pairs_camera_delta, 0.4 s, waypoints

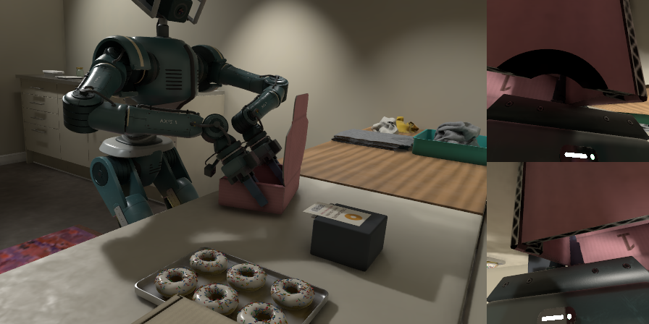R 48 91 966, 57 82 0, 28 -20 94, 9. L 121 50 1189, 57 82 0, 29 -20 93, 9. Base. Camera 1157, 5 -97 -24

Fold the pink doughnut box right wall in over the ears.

R: position x=+0 y=-5 z=-1 rotation rx=+0.3 ry=-0.4 rz=-0.3 grip=-3 | L: position x=+2 y=+4 z=+2 rotation rx=+0.5 ry=-0.5 rz=-1.8 grip=-3 | base forward=+0 left=+0 turn_left=+0.0
